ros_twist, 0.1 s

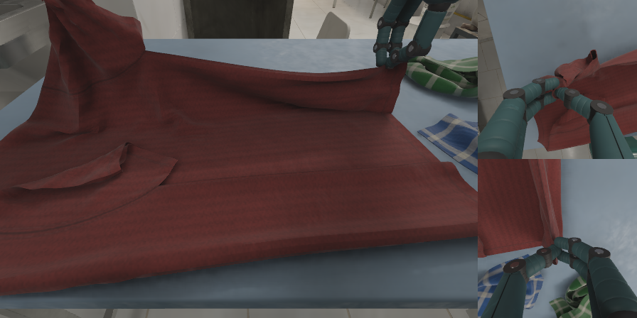R 565 -242 898, 14 0 -99, 99 4 14, 0, tips 0 -3 142, 12 4 144, -12 6 145. L 527 228 1006, 29 1 -96, -25 -96 -8, 0, tips 0 5 142, 12 -5 144, -12 -7 145. Base. Head 0 45. Camera 190 0 1047, 71 0 -70, 0 -100 0

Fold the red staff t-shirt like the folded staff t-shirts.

right_twist: {linear: {x: -0.029, y: 0.005, z: -0.010}, angular: {x: 0.00, y: -0.11, z: 0.03}}
right_gripper: {position: 0.000}
right_thumb: {thumb_x: 0.000, thumb_y: 0.000, thumb_z: 0.000}
right_index: {index_x: 0.000, index_y: 0.000, index_z: 0.000}
right_middle: {middle_x: 0.000, middle_y: 0.000, middle_z: 0.000}
left_twist: {linear: {x: -0.102, y: -0.002, z: -0.033}, angular: {x: 0.12, y: -0.04, z: -0.42}}
left_gripper: {position: 0.000}
left_thumb: {thumb_x: 0.000, thumb_y: 0.000, thumb_z: 0.000}
left_index: {index_x: 0.000, index_y: 0.000, index_z: 0.000}
left_middle: {middle_x: 0.000, middle_y: 0.000, middle_z: 0.000}
cmd_vel: {linear: {x: 0.000, y: 0.000}, angular: {z: 0.00}}
head: {pan: 0.00, tilt: 0.00}
